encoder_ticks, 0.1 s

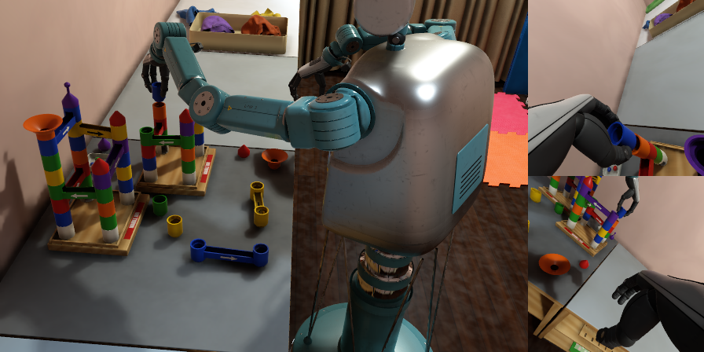R joints 69 73 -69 127 62 -55 28, 460 -251 899, 0 0 -100, 87 50 0, 57, tips 15 11 124, 21 82 126, 4 83 126. L joints 82 8 -39 51 33 -75 15, 724 129 971, 1 0 -100, -98 18 -1, 31, tips 15 -21 124, 21 -68 125, 4 -66 125. Torso joints 255. Base. Camera -381 1066 1663, 50 -66 -57, -78 -63 4
2837,2875,1268,3494,2750,1418,2371,57,15,11,124,21,82,126,4,83,126,2981,2134,1603,2634,2424,1189,2221,31,15,-21,124,21,-68,125,4,-66,125,255,0,0,2048

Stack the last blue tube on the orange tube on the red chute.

2837,2875,1268,3494,2750,1417,2371,57,15,10,124,21,82,126,4,83,126,2975,2136,1616,2621,2438,1204,2213,16,16,-35,121,20,-57,122,4,-63,124,255,0,0,2048
